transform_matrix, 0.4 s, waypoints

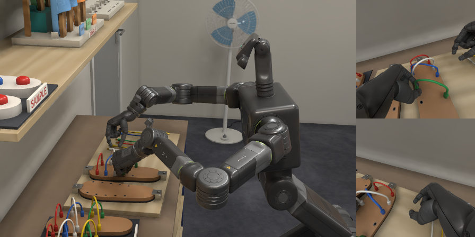R 600 -66 85, 7 47 -88, 99 -15 0, 10, tips 15 29 124, 15 64 126, 6 44 74, -10 40 66, -21 39 59. L 560 109 58, 2 -42 -91, -100 1 -3, 0, tips 17 -37 124, 16 -56 125, 6 -45 63, -10 -43 56, -22 -42 52. Base. Camera 469 1746 911, -6 -93 -37, -100 5 3
right matrix: 0.137 0.988 0.069 0.600 0.870 -0.153 0.468 -0.066 0.473 -0.005 -0.881 0.085; gripper: 0.010; thumb: 0.015 0.029 0.124; index: 0.015 0.064 0.126; middle: 0.006 0.044 0.074; ring: -0.010 0.040 0.066; little: -0.021 0.039 0.059
left matrix: -0.018 -1.000 0.019 0.560 -0.909 0.009 -0.417 0.109 0.416 -0.025 -0.909 0.058; gripper: 0.000; thumb: 0.017 -0.037 0.124; index: 0.016 -0.056 0.125; middle: 0.006 -0.045 0.063; ring: -0.010 -0.043 0.056; little: -0.022 -0.042 0.052
base: 0.000 0.000 0.000

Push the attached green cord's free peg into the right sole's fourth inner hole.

right matrix: 0.137 0.988 0.068 0.600 0.870 -0.153 0.468 -0.067 0.473 -0.005 -0.881 0.085; index: 0.015 0.065 0.125; middle: 0.006 0.044 0.075
left matrix: -0.017 -1.000 0.017 0.560 -0.910 0.009 -0.415 0.109 0.415 -0.023 -0.909 0.056; gripper: 0.008; thumb: 0.014 -0.031 0.125; index: 0.015 -0.064 0.126; middle: 0.006 -0.044 0.071; ring: -0.010 -0.041 0.062; little: -0.022 -0.039 0.056
